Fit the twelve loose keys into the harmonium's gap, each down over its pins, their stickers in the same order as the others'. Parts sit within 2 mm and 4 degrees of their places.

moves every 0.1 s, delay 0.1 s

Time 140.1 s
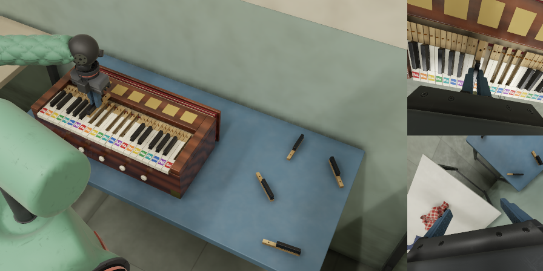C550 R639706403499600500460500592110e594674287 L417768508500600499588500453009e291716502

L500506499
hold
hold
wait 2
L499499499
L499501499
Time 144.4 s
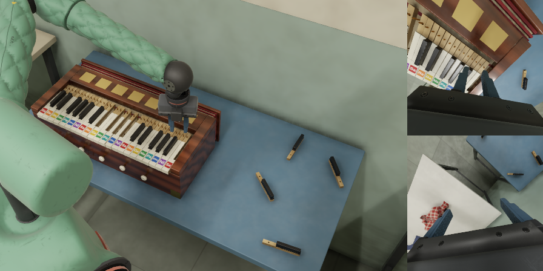C550 R639706403499600500460500592110e594674286 L491769481499600500600501497030e386682535

L563498476500488499500e578496492
L564499476500488499500e575499489
L563501477500489499500e571502486
L564506477500489499500e572506482
L562515478500489499500e569512480
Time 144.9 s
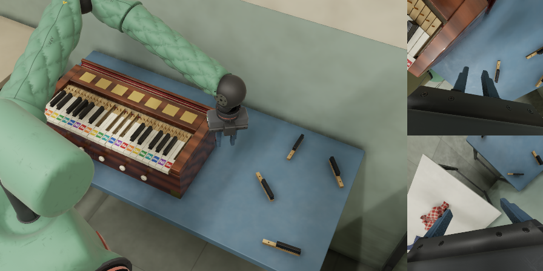C550 R639706403499600500460500592110e594674286 L526770468499600500598501519030e425680528

L558524479500489499500e565520479
L547534483500491499500e556528481
L535542488500494499500e543530485
L520546494500496499500e530531490
L507542498e517531496
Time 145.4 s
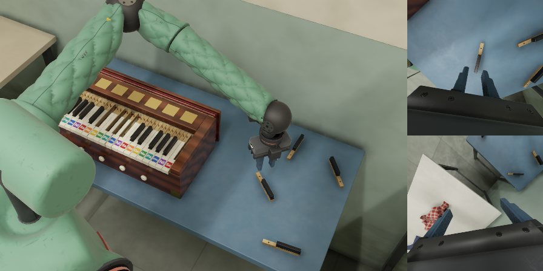C550 R639706403499600500460500592110e594674286 L552787458499600500594501534030e450691518

L500534500e511527498
L498525501500500499500e508520498
L499514501
L499505501
hold
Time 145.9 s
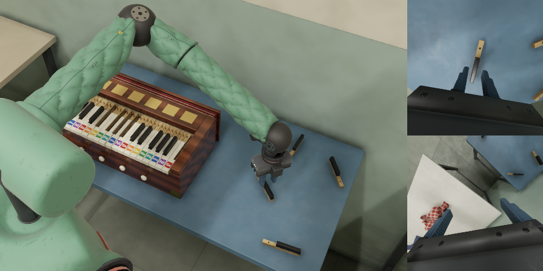C550 R639706403499600500460500592110e594674286 L553802458500600500594500535030e453698518

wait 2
L499499500
hold
L498499500
L498499501
hold
